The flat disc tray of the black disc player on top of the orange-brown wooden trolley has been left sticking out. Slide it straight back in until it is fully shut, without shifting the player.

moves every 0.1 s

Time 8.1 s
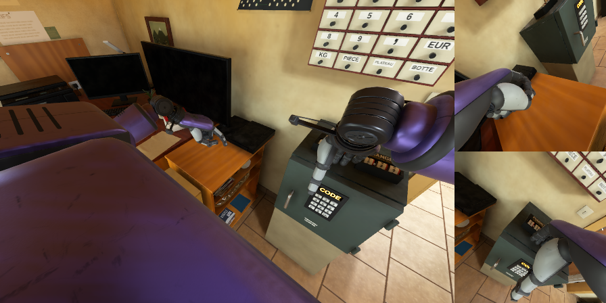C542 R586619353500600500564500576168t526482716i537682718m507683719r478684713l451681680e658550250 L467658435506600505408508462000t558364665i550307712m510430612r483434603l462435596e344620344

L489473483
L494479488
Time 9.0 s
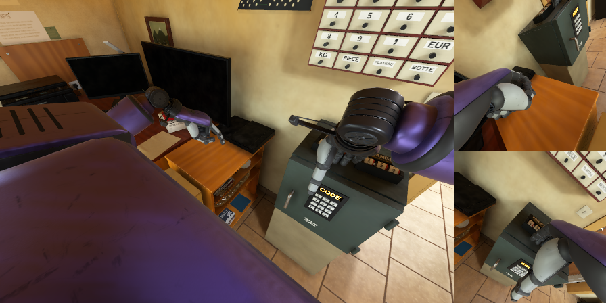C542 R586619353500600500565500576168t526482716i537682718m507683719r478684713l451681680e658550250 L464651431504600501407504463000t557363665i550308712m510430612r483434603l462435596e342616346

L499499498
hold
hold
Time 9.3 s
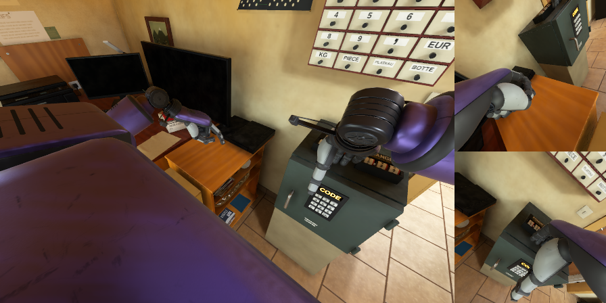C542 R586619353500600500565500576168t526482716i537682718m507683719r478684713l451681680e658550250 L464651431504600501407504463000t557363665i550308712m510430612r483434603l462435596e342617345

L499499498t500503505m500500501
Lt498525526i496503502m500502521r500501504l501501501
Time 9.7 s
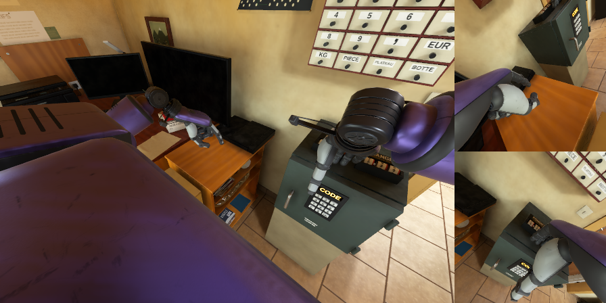C542 R586619353500600500565500576168t526482716i537682718m507683719r478684713l451681680e658550250 L464651431504600501407504463000t555395697i545311715m509432645r483439618l463439602e342617345

Lt477618521i491512505m498391575r492401598l492430590
Lt481569500i496501501m499414530r497387550l487385557
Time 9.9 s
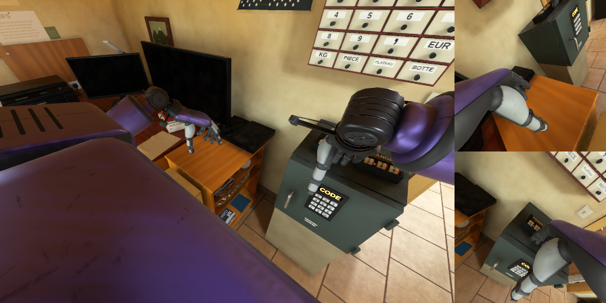C542 R586619353500600500565500576168t526482716i537682718m507683719r478684713l451681680e658550250 L464651431504600501407504463140t534497721i537320719m507341720r477363714l459393688e342617345

Lt489534493i499499500m499460503l493412512
Lt495514496m500487499r502472497l497461492
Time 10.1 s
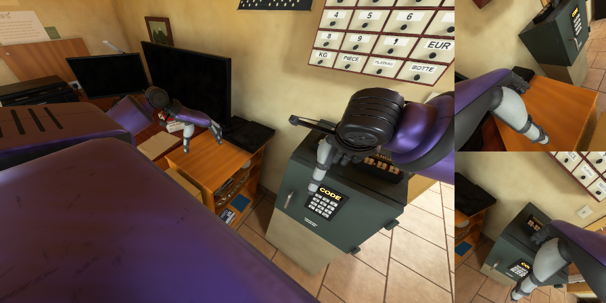C542 R586619353500600500565500576168t526482716i537682718m507683719r478684713l451681680e658550250 L464651431504600501407504464167t527513718i537318718m507321720r478321714l452333687e342617345

Li500499500l500482492
hold
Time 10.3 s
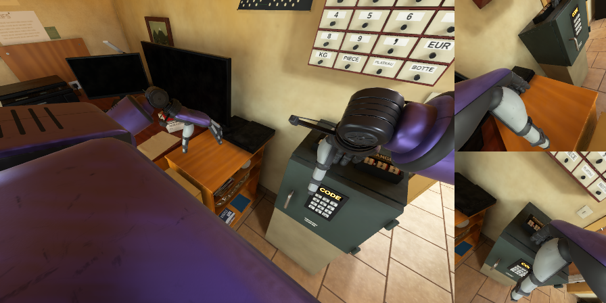C542 R586619353500600500565500576168t526482716i537682718m507683719r478684713l451681680e658550250 L464651431504600501407504463168t527518716i537317718m507317719r478317713l452323682e342617345

Lm500499500
hold
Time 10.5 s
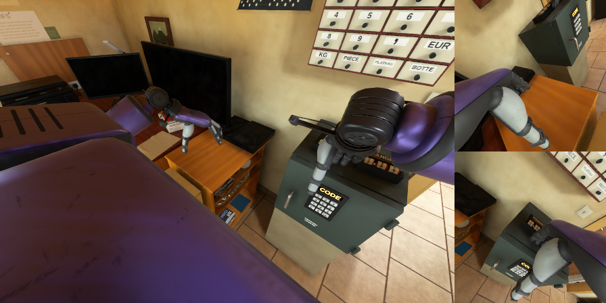C542 R586619353500600500565500576168t526482716i537682718m507683719r478684713l451681680e658550250 L464651431504600501407504463168t527518716i537319719m507317719r478316713l451320680e342617345

hold
hold
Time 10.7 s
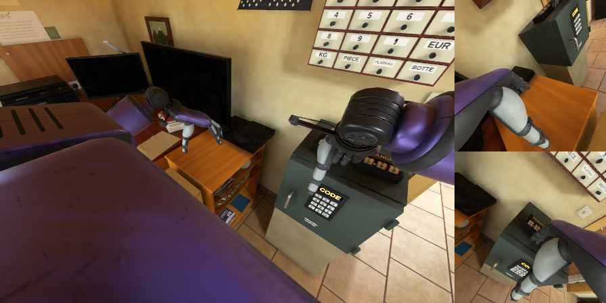C542 R586619353500600500565500576168t526482716i537682718m507683719r478684713l451681680e658550250 L464651431504600501407504463168t527518716i537320719m507317719r478316713l451320680e342617345

hold
hold
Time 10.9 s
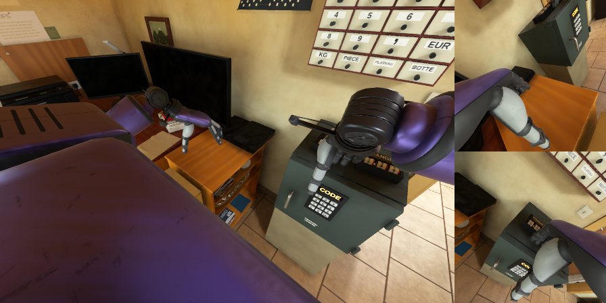C542 R586619353500600500565500576168t526482716i537682718m507683719r478684713l451681680e658550250 L464651431504600501407504463168t527518716i537320719m507317719r478316713l451320680e342617345

hold
hold
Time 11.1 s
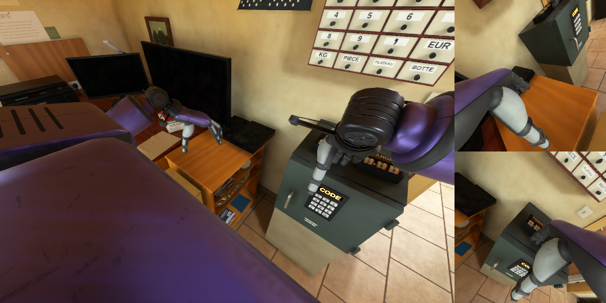C542 R586619353500600500565500576168t526482716i537682718m507683719r478684713l451681680e658550250 L464651431504600501407504463168t527518716i537320719m507317719r478316713l451320680e342617345

done
